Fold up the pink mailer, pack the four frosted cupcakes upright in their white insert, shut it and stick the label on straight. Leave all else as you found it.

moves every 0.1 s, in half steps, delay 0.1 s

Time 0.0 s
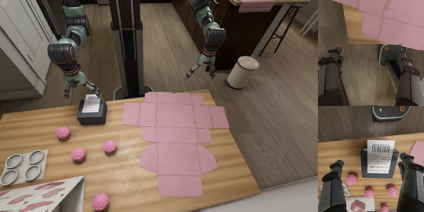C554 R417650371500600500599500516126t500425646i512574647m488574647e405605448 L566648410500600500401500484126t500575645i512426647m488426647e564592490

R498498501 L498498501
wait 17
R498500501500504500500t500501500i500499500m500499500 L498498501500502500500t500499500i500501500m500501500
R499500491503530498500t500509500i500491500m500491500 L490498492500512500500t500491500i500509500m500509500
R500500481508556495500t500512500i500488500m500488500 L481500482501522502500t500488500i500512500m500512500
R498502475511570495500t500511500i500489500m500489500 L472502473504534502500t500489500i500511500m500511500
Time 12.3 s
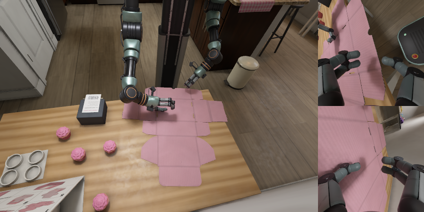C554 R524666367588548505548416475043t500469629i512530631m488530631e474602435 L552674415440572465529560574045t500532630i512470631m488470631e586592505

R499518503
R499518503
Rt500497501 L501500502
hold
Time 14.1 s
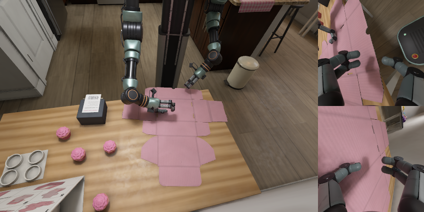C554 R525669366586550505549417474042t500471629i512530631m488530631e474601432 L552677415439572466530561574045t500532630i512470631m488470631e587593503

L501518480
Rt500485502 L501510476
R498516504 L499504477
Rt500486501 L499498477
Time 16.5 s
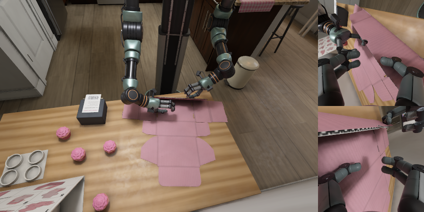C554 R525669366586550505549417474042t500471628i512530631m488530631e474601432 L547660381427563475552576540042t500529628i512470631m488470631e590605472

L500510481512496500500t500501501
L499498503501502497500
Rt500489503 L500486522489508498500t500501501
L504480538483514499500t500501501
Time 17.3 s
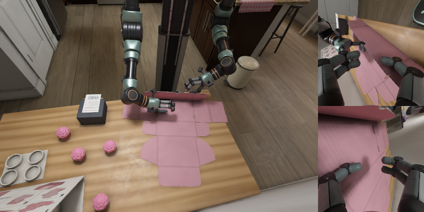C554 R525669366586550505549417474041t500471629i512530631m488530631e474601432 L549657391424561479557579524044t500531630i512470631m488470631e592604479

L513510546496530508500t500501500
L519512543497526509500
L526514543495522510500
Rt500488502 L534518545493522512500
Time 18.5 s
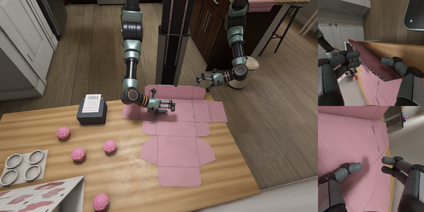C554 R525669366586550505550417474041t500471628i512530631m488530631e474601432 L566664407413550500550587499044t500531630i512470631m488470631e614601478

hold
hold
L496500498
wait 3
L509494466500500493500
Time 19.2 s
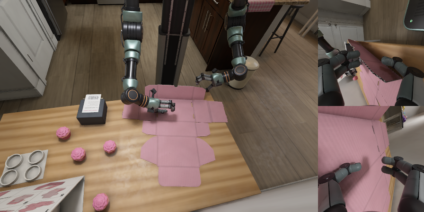C554 R525669366586550505549417474041t500471628i512530631m488530631e474601432 L566664407413550500550587499044t500531630i512470631m488470631e614601478

L515486435500502486500
L508482428
L495486434
L481486438501500502500
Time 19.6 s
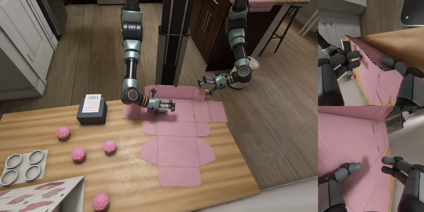C554 R525669366586550505549417474041t500471628i512530631m488530631e474601432 L568662397417555501555583499044t500531630i512470631m488470631e614603471

L469488446501500504500
L458490454499500510500t500500499
L449490466500500514500
L444490484499500517500
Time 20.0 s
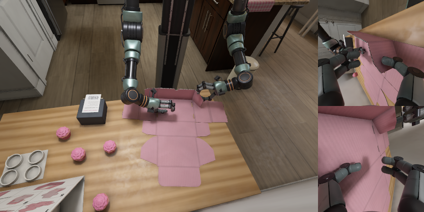C554 R525669366586550505550417474041t500471628i512530631m488530631e474601432 L560659385414550501550586499045t500532629i512470631m488470631e606605458

L442490502500500519500t500499500
L443494518500498519500
L448498530499500517500
L460504534500500512500
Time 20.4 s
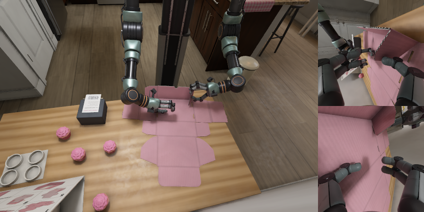C554 R525669366586550505550417474041t500471628i512530631m488530631e474601432 L548657386408538501538592500044t500531629i512470631m488470631e600606460

L470508534501500509500
L479508530t500500501
L487508523499500503500
L498500504500500500500
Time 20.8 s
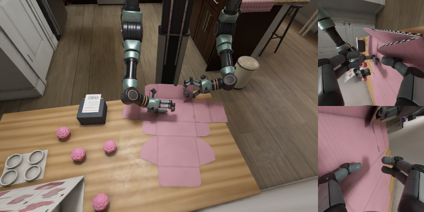C554 R525669366586550505549417474041t500471628i512530631m488530631e474601432 L543658393406533501533594499044t500531629i512470631m488470631e597606464

L507492486502500496500
L522486471501500490500
L532484465500500486500
L542482465500500478500t500501500
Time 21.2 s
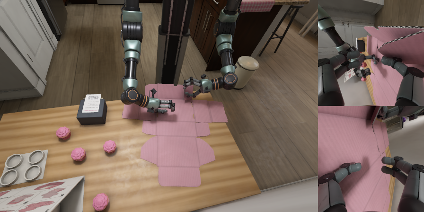C554 R525669366586550505549417474041t500471628i512530631m488530631e474601432 L544657391407536501536593500044t500531630i512470631m488470631e598606464

L545478473501500476500
L543466489500500478500
L537454498501500483500
L521468503501500490500
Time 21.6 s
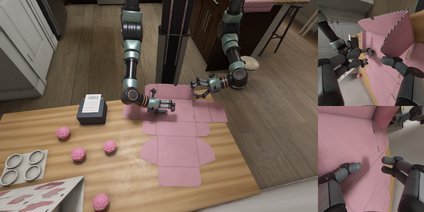C554 R525669366586550505549417474041t500471628i512530631m488530631e474601432 L555651386415552501552585499045t500531630i512470631m488470631e605605463

hold
hold
hold
hold
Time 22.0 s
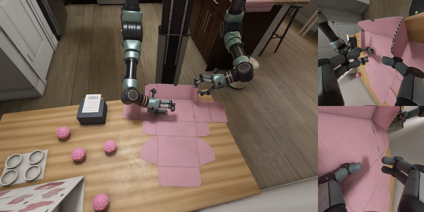C554 R525669366586550505549417474041t500471628i512530631m488530631e474601432 L557648386416555501555584500045t500531630i512470631m488470631e606605464

L509496485
L520492468
L530490451
L537494440501500497500
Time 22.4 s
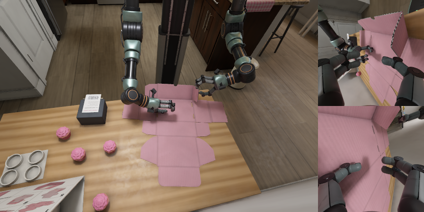C554 R525669366586550505549417474041t500471628i512530631m488530631e474601432 L560647382416554501554584500045t500531630i512470631m488470631e609605458

L541502423501500483500
L540512414499500465500
L530522418498500446500
L522532428499500433500
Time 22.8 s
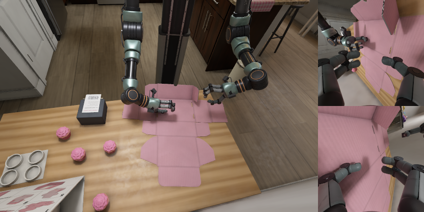C554 R525669366586550505550417474041t500471628i512530631m488530631e474601432 L569649366427568501568573499045t500531630i512470631m488470631e607603442

L517540431501498428500
L512548437500498431500
L507554448500500450500
L503560457499500469500
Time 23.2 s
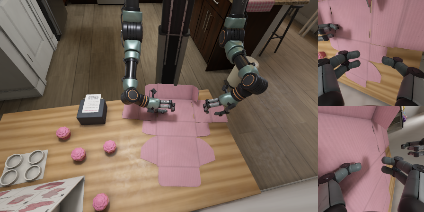C554 R525669366586550505549417474041t500471628i512530631m488530631e474601432 L573658352467594500594533499045t500531630i512470631m488470631e591600429

L504564469498500487500
L500564478
L500552486499500498500
L500542493
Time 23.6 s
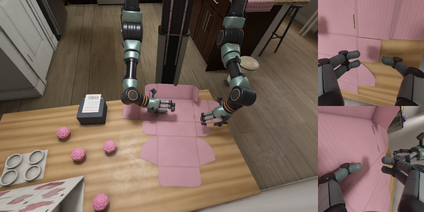C554 R525669366586550505549417474041t500471628i512530631m488530631e474601432 L573670346475597500597525499045t500531630i512470631m488470631e590597423

L499530496
L500522500
L500518500
L498516501
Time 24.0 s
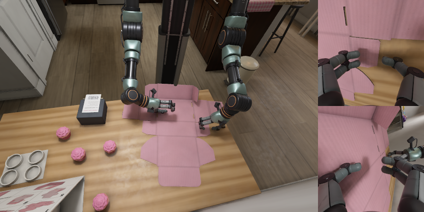C554 R525669366586550505549417474041t500471628i512530631m488530631e474601432 L574678345475597500597525499045t500531630i512470631m488470631e590595419

L499510498
hold
hold
L494506502
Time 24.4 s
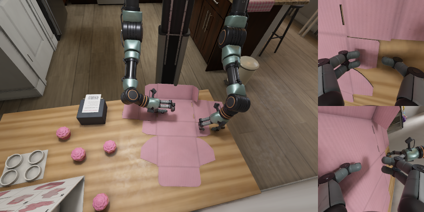C554 R525669366587550505549417474041t500471628i512530631m488530631e474601432 L574679345476597500597524499044t500531629i512470631m488470631e590595419

L488504500
Rt500489503 L484504501t500500501
L482504502
L483504504
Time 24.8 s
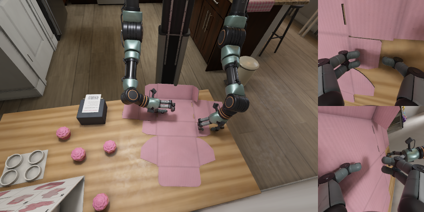C554 R525669366586550505549417474041t500471628i512530631m488530631e474601432 L572679345477597500597523499045t500532629i512470631m488470631e589595419

L483504504t500499501
L488502503
hold
L491500504t500497500
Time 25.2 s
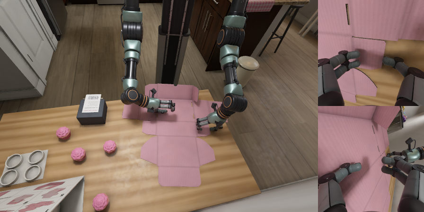C554 R525669366586550505550417474041t500471628i512530631m488530631e474601432 L571679345477597499597523499047t500533630i512470631m488470631e588595419

L491494504
L491486504t500496500
L489478502t500495499
Rt500488503 L484470501t500494499
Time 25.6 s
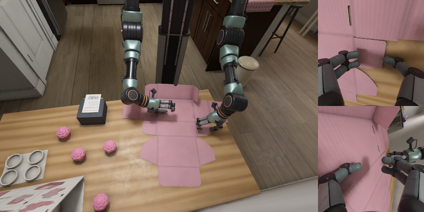C554 R525669366586550505550417474041t500471628i512530631m488530631e474601432 L570677345476597500597524499047t500534631i512470631m488470631e588595420

L481466500t500494498
L475466502t500493498
L475470502t500493497
L485478503502500506500t500493498
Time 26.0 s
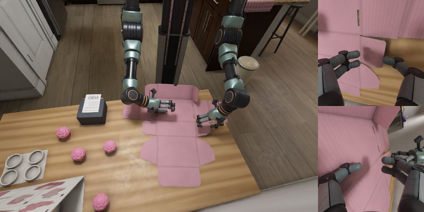C554 R525669366586550505550417474041t500471629i512530631m488530631e474601432 L568671345476597500597524499047t500534630i512470631m488470631e586596422

L499486503502500511500t500493498
L523506502500500512500
L538526499500500512500t500501500
Rt500488502 L533546500500500512500t500504501
